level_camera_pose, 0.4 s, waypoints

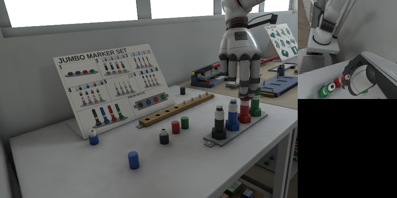R 282 206 605, 0 100 -1, -27 -1 -96, 17, tips 22 47 176, 33 85 178, 8 85 178, -14 61 79, -31 59 72. Base. Camera 1167, -3 32 95, 100 10 0
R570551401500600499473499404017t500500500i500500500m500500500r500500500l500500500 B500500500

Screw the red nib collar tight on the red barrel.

R570552401500600500473500404023t500497500i500504500m500502500l501500501
